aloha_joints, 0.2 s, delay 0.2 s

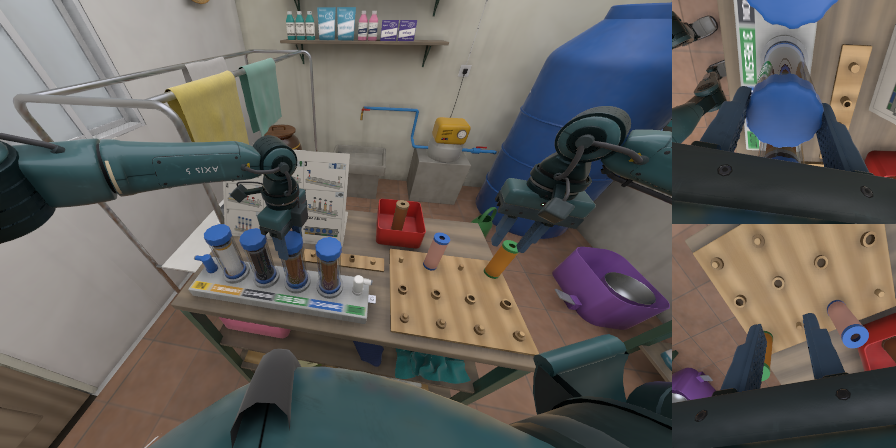R joints 106 92 -97 119 -85 99 -118, 330 -418 245, 0 1 -100, 57 82 1, 34. L joints 99 12 -105 83 -79 79 126, 476 5 187, 0 0 -100, 84 -54 0, 57. Torso joints 470. Base. Head -13 42. Camera 110 -18 565, 73 -17 -67, -22 -98 0
[1.734, 0.204, -1.826, 1.451, -1.381, 1.377, 2.207, 0.52, 1.855, 1.606, -1.685, 2.081, -1.487, 1.723, -2.057, 0.31, 0.470, 0.000, 0.000, 0.000, -0.224, 0.733]

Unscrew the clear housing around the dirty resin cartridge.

[1.752, 0.198, -1.851, 1.441, -1.356, 1.359, 2.777, 0.43, 1.855, 1.604, -1.686, 2.080, -1.487, 1.723, -2.057, 0.31, 0.470, 0.000, 0.000, 0.000, -0.224, 0.733]
